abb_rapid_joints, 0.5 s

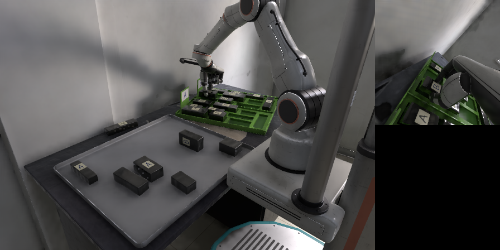R joints 18 36 92 -70 45 84, 695 -325 66, 3 -10 -99, 33 -94 10, 23, tips 22 35 176, 22 96 178, 9 64 89, -15 61 80, -31 59 73. Torso joints 427. Camera -193 732 573, 62 -63 -46, -71 -70 0
MoveAbsJ [18.0,35.8,91.6,-70.5,45.5,83.6], vmax, fine, tool0;
g_MoveTo 23.0;
Set_thumb [21.9,35.4,176.5];
Set_index [22.1,95.5,178.2];
Set_middle [9.5,64.0,89.2];
Set_ring [-14.6,61.1,79.7];
Set_little [-31.1,59.3,72.6];
Set_torso [427.1];

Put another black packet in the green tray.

MoveAbsJ [17.8,36.2,92.1,-72.2,44.9,86.0], vmax, fine, tool0;
g_MoveTo 7.7;
Set_thumb [23.9,58.5,170.5];
Set_index [25.0,72.4,172.0];
Set_middle [9.5,64.1,89.2];
Set_ring [-14.9,61.6,79.4];
Set_little [-30.4,59.2,72.6];
